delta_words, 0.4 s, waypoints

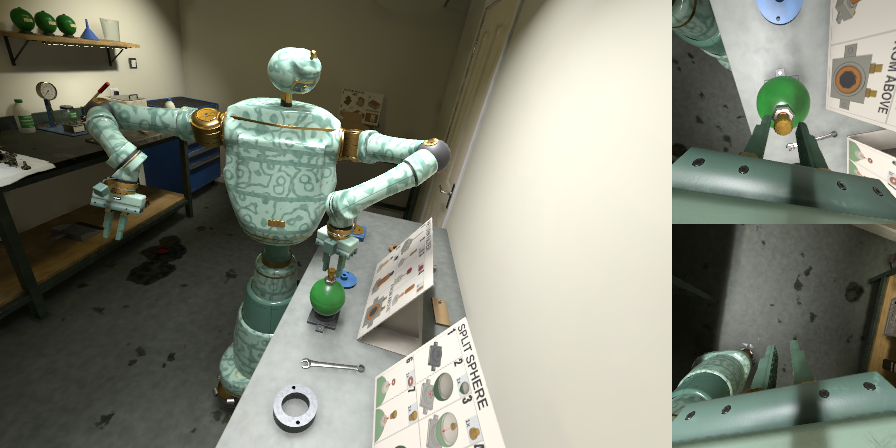R -540 511 745, -16 94 -30, -96 -22 -19, 19. L 68 545 746, 0 100 0, 83 0 -56, 35. Base. Camera 733, 7 47 88, 99 -14 0

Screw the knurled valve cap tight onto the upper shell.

R right 0 L down 1 away 1 ccw 8 B500500500
